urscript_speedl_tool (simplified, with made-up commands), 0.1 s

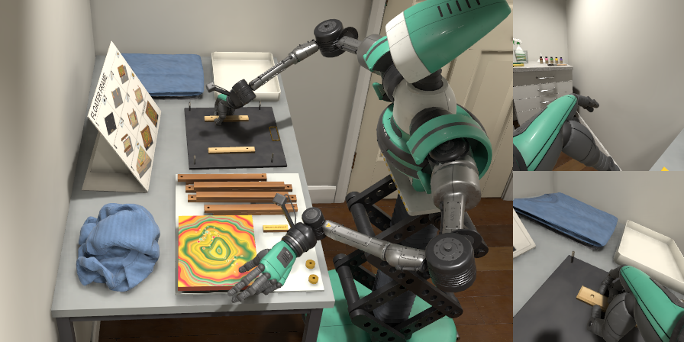R -51 1294 1851, -32 95 -4, -12 0 99, 10, tips 18 29 107, 18 64 108, 6 44 65, -10 43 58, -21 41 53. L 40 1147 1010, -74 66 -9, 16 31 94, 96, tips 15 12 123, 24 -106 124, 6 -106 125, -10 -40 67, -21 -39 59. Base. Camera 1300, 4 63 78, 100 -7 0

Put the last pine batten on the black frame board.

right: speedl(in_tool([0.004, 0.001, 0.000, 0.00, 0.00, 0.00]), a=5)
right: rq_move(236)
right: set_thumb([0.003, -0.011, 0.001])
right: set_index([-0.008, 0.030, 0.010])
right: set_middle([0.000, 0.000, 0.000])
right: set_ring([0.000, 0.000, 0.000])
right: set_little([0.000, 0.000, 0.000])
left: speedl(in_tool([0.000, 0.000, 0.000, 0.00, 0.00, 0.00]), a=5)
left: rq_move(0)
left: set_thumb([0.000, 0.000, 0.000])
left: set_index([0.000, 0.000, 0.000])
left: set_middle([0.000, 0.000, 0.000])
left: set_ring([0.000, 0.000, 0.000])
left: set_little([0.000, 0.000, 0.000])
set_base([0.000, 0.000, 0.00])
